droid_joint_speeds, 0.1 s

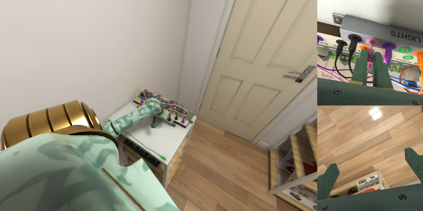R joints 17 140 -10 122 162 -87 39, 294 -398 420, 0 0 -100, 0 100 0, 110. L joints -2 36 3 108 44 -78 48, 458 435 71, 59 15 -79, -26 96 -1, 10. Torso joints 417. Base. Head 50 42. Camera 95 64 621, 48 57 -67, 77 -64 0

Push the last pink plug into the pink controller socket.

[0.00, 0.00, 0.00, 0.00, 0.00, 0.00, 0.00, 0.00, -0.01, -0.02, -0.02, -0.04, -0.05, 0.07, -0.02, 1.00, 0.000, 0.000, 0.000, 0.00, 0.00, 0.00]
